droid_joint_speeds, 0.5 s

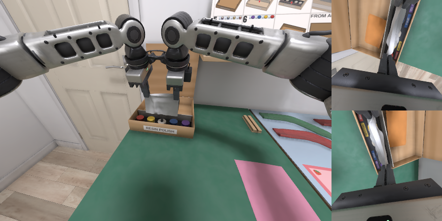R joints 109 12 -87 79 89 -96 -15, 512 -17 183, 31 -5 -95, 94 -14 32, 2. L joints 110 28 -89 86 93 -89 -40, 529 101 183, 31 -5 -95, -94 14 -32, 2. Torso joints 273. Base. Head 3 33. Camera 129 5 366, 84 4 -55, 5 -100 0

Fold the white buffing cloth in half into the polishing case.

[-0.10, -0.13, -0.13, -0.47, -0.41, 0.34, -0.32, 0.96, -0.12, -0.23, -0.08, -0.49, -0.35, 0.42, -0.21, 0.99, -0.003, 0.000, 0.000, 0.000, 0.00, 0.00]
